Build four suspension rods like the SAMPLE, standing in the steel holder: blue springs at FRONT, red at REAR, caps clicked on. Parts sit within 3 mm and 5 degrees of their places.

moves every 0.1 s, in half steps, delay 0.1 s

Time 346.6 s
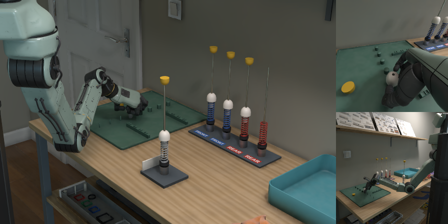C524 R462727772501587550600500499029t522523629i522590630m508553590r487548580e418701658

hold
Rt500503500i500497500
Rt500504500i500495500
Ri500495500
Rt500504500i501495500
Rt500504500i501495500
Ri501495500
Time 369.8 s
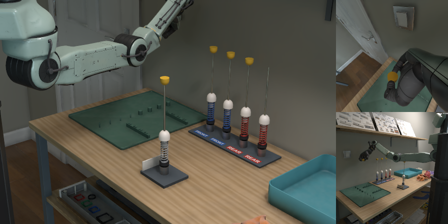C524 R484644776430571505540533585011t522535628i523577630m508554576r487551568e470630680

R583468438518490497500
R583470438518494497500
R581474438516496497500
R581476436516498495500
R583480434514502495500
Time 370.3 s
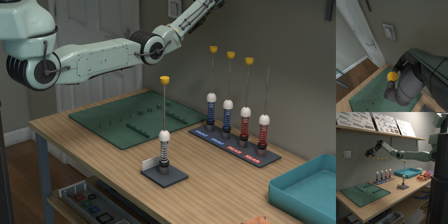C524 R509635758431571511531515594011t522535628i523577630m508554576r487551568e484625668

R583484434512506495500
R582484432510508493500
R580488430508510492500
R580490430506512494500
R580494430502514494500
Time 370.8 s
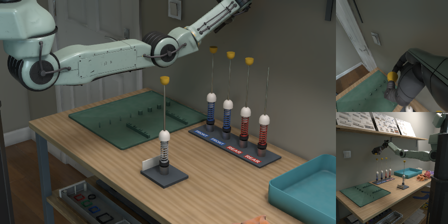C524 R533631740436574524536501593011t522535628i523577630m508554576r487551568e494623654

R578498428500516492500
R576502428500516492500
R574504426498518494500t502516494i504482490
R572506424498520494500
R570512421496520494500
